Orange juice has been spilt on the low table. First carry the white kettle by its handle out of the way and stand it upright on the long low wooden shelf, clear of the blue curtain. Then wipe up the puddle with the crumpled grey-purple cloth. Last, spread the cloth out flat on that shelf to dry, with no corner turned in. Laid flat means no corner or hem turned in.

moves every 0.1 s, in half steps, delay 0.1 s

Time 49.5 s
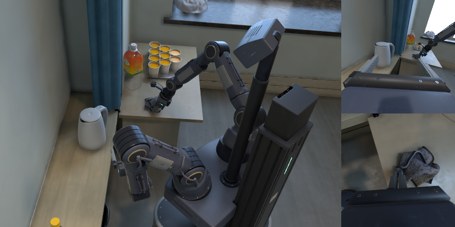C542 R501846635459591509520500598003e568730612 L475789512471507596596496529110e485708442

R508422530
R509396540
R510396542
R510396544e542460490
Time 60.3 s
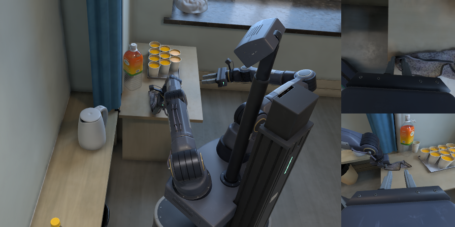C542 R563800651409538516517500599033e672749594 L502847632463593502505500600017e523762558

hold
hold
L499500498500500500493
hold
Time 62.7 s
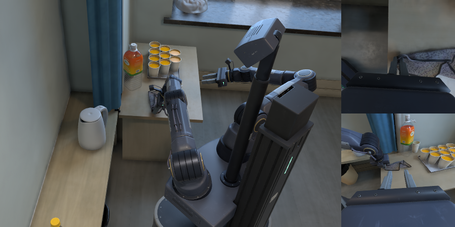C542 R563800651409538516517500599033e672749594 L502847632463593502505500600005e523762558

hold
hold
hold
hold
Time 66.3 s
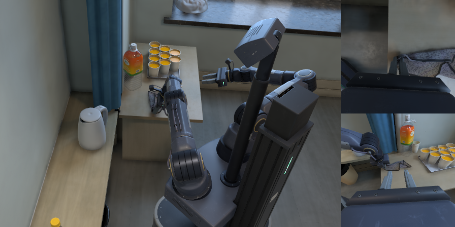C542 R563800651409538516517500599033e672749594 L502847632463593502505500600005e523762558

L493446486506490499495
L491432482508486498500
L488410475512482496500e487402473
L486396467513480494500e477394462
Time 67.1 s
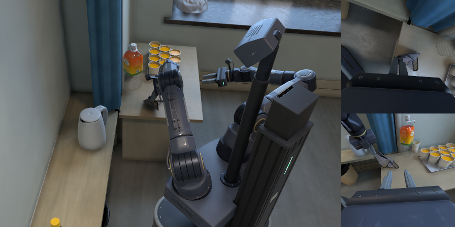C542 R563800651409538516517500599033e672749594 L497814622466594508481484597003e515728547

L481400456519470493500
L480406454519470493500
L479410452518468491500
R496496493499500503500 L476412452521468492500
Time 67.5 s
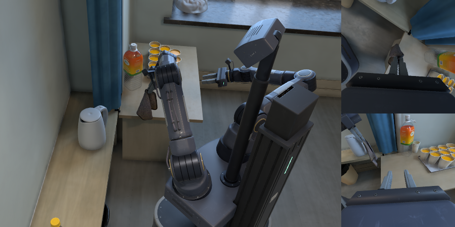C542 R563800651409538516517500599033e672749594 L493794613469594514460474588003e511711533

R473492464502498513500 L478418451521468492500
R449484432504498522500 L478422451521468492500
R434480412505498529500 L478426451521466492500
R435480409504498531500 L477430453521468492500
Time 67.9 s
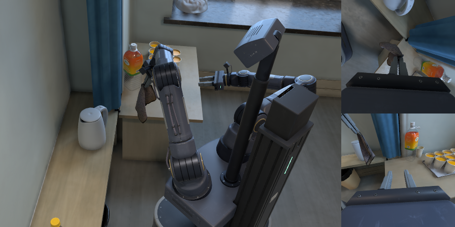C542 R557798643405528515516500599033e674756593 L489778603470593521440464572003e509700518

R434480407505498533500 L476426452521466492500
R435478409504498531497 L476428452519468493500
R435478409504496531500 L481436456517472494500
R435480409504496531500 L484448463514476493500
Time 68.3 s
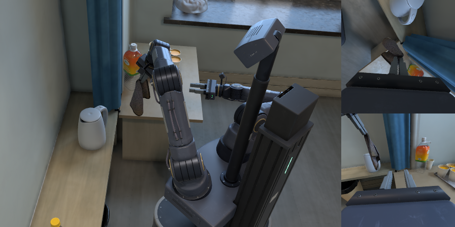C542 R543794624401505514515500599033e675779591 L484763594469591528424459551003e509692503

R435480409504498531500 L487460473511482495500
R434480407504498531500 L489470478508486498500
R438480410505498529500 L494484487
R442482415504498527500 L499492494502498499500
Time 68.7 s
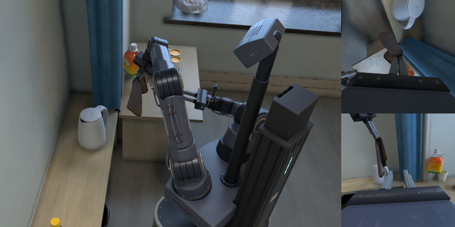C542 R530791606402483513513500599030e665810588 L482756589469590530418458539003e510689495

R463486443503498519500
hold
hold
hold
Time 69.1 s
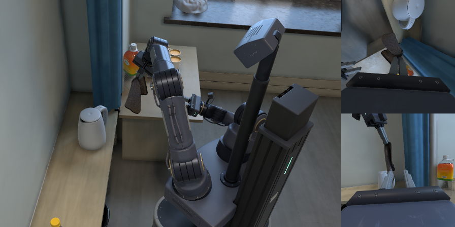C542 R524789597405472512512500599030e654827581 L481756589469590531418459539003e510689494

hold
hold
R499498498
hold
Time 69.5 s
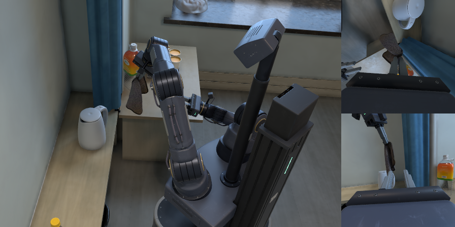C542 R524789597405472512512500599030e654827582 L481756589469590531418459539003e510689494

hold
hold
hold
hold
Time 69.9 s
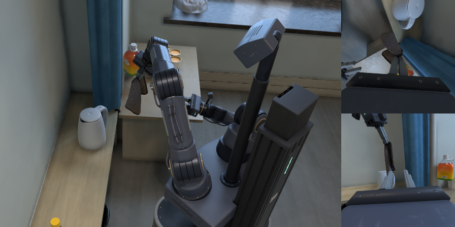C542 R524789597405472512512500599030e654827582 L481756589469590531418459539003e510689494

hold
hold
hold
hold
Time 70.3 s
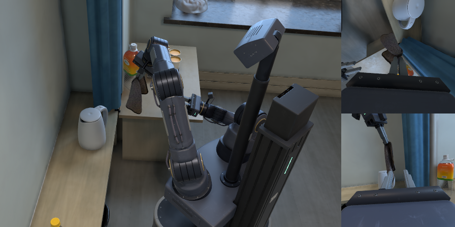C542 R524789597405472512512500599030e654827582 L481756589469590531418459539003e510689494

hold
hold
hold
hold
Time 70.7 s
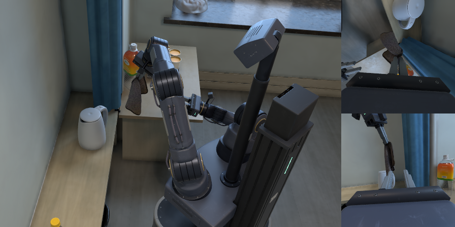C542 R524789597405472512512500599030e654827582 L481756589469590531418459539003e510689494

hold
hold
hold
hold
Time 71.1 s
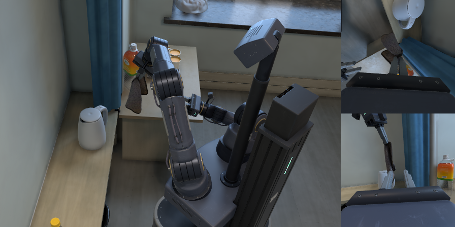C542 R524789597405472512512500599030e654827582 L481756589469590531418459539003e510689494

hold
hold
hold
hold
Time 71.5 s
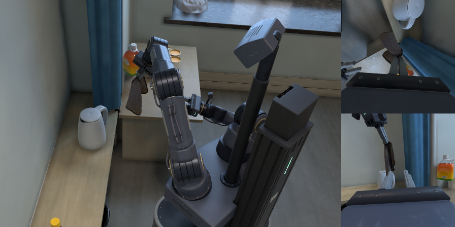C542 R524789597405472512512500599030e654827582 L481756589469590531418459539003e510689494

hold
hold
hold
hold
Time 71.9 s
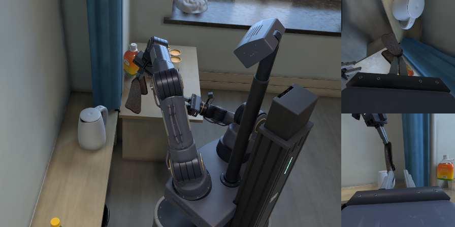C542 R524789597405472512512500599030e654827582 L481756589469590531418459539003e510689494

hold
hold
hold
hold
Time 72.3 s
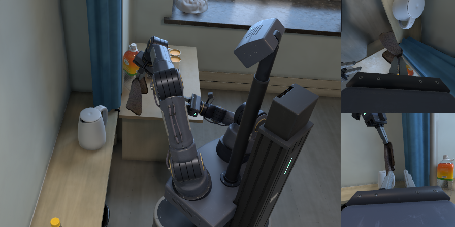C542 R524789597405472512512500599030e654827582 L481756589469590531418459539003e510689494

hold
hold
hold
hold
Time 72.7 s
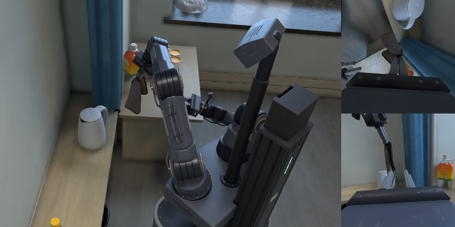C542 R524789597405472512512500599030e654827582 L481756589469590531418459539003e510689494

hold
hold
hold
hold
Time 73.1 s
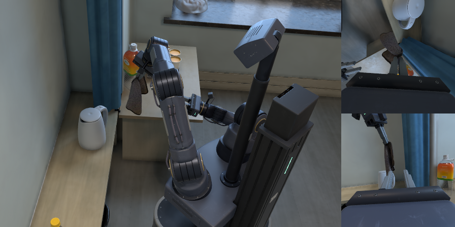C542 R524789597405472512512500599030e654827582 L481756589469590531418459539003e510689494

hold
hold
hold
hold
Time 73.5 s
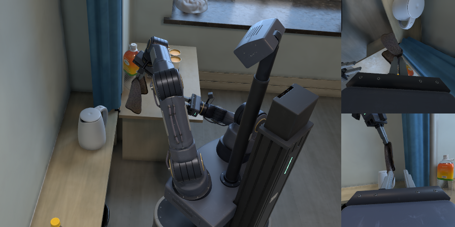C542 R524789597405472512512500599030e654827582 L481756589469590531418459539003e510689494

hold
hold
hold
hold
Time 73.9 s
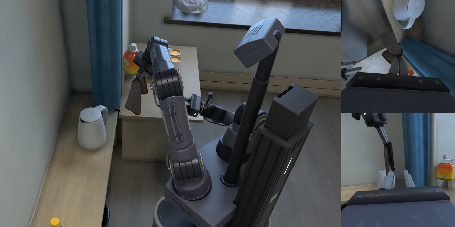C542 R524789597405472512512500599030e654827582 L481756589469590531418459539003e510689494

hold
hold
hold
hold
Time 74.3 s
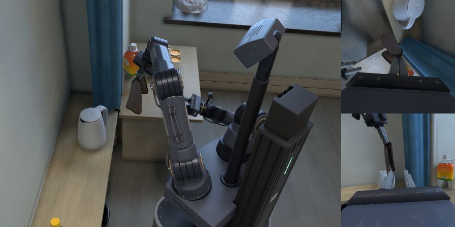C542 R524789597405472512512500599030e654827582 L481756589469590531418459539003e510689494

hold
hold
hold
hold
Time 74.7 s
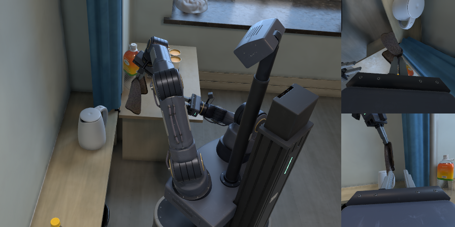C542 R524789597405472512512500599030e654827582 L481756589469590531418459539003e510689494

hold
hold
hold
hold
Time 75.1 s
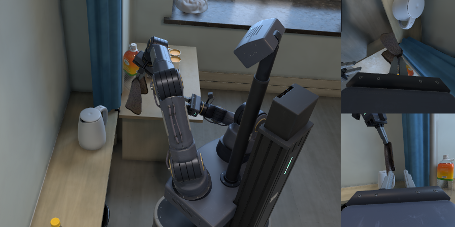C542 R524789597405472512512500599030e654827582 L481756589469590531418459539003e510689494

hold
hold
hold
hold
